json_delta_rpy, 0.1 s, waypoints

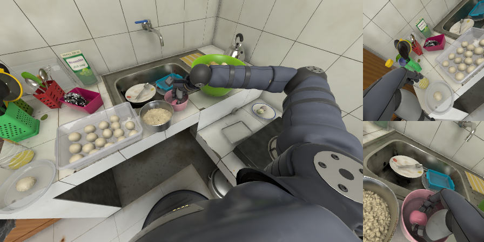R 536 -191 223, 1 18 -98, 100 -3 0, 29, tips 21 26 125, 21 66 126, 5 73 125, -10 37 59, -21 38 54. L 321 351 424, 0 0 -100, -100 0 0, 96, tips 15 12 123, 21 -106 124, 4 -106 125, -13 -107 122, -28 -104 102. Head -24 52. Camera 118 -31 637, 56 -25 -79, -41 -91 0

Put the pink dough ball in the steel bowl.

{"right": {"position": {"x": 0.3, "y": 1.9, "z": 34.8}, "rotation": {"roll": -8.5, "pitch": 0.2, "yaw": 0.1}, "grip": 0.29, "thumb": {"thumb_x": 0.0, "thumb_y": 1.1, "thumb_z": -0.2}, "index": {"index_x": 0.0, "index_y": -0.9, "index_z": -0.2}, "middle": {"middle_x": -0.5, "middle_y": 0.5, "middle_z": 0.2}, "ring": {"ring_x": -0.1, "ring_y": 0.1, "ring_z": -0.4}, "little": {"little_x": 0.4, "little_y": -0.4, "little_z": 0.3}}, "left": {"position": {"x": 0.5, "y": 0.5, "z": -0.7}, "rotation": {"roll": 0.0, "pitch": 0.0, "yaw": 0.3}}, "head": {"pan": 0.1, "tilt": 0.0}}
